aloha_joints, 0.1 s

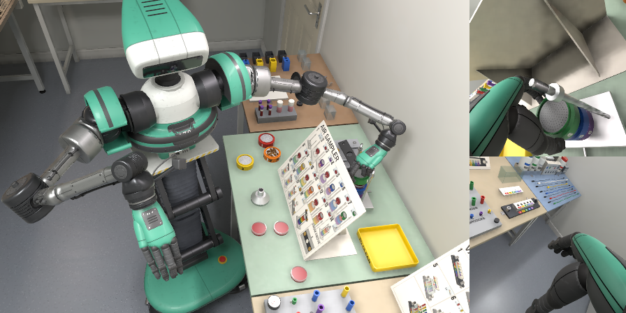R joints 82 57 -52 114 -112 97 -132, 475 -213 408, 0 0 -100, 100 0 0, 96, tips 15 -12 123, 21 106 124, 4 106 125, -13 107 122, -28 104 102. L joints 48 72 -52 44 118 -96 -132, 369 581 118, 14 -1 -99, 9 100 0, 67, tips 15 -5 125, 24 -88 125, 6 -85 125, -10 -43 56, -22 -42 51. Torso joints 375. Base. Camera 933 -311 1188, -59 35 -72, 50 87 2
[0.834, 1.255, -0.913, 0.762, 2.053, -1.680, -2.296, 0.69, 0.015, -0.005, 0.125, 0.024, -0.088, 0.125, 0.006, -0.085, 0.125, -0.010, -0.043, 0.056, -0.022, -0.042, 0.051, 1.428, 0.993, -0.906, 1.997, -1.963, 1.690, -2.304, 1.00, 0.015, -0.012, 0.123, 0.021, 0.106, 0.124, 0.004, 0.106, 0.125, -0.013, 0.107, 0.122, -0.028, 0.104, 0.102, 0.375, 0.000, 0.000, 0.000]

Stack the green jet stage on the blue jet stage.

[0.829, 1.260, -0.913, 0.772, 2.057, -1.677, -2.293, 0.54, 0.016, -0.018, 0.125, 0.023, -0.082, 0.126, 0.006, -0.080, 0.125, -0.010, -0.043, 0.056, -0.021, -0.041, 0.052, 1.428, 0.993, -0.906, 1.997, -1.963, 1.690, -2.304, 1.00, 0.015, -0.012, 0.123, 0.021, 0.106, 0.124, 0.004, 0.106, 0.125, -0.013, 0.107, 0.122, -0.028, 0.104, 0.102, 0.375, 0.000, 0.000, 0.000]
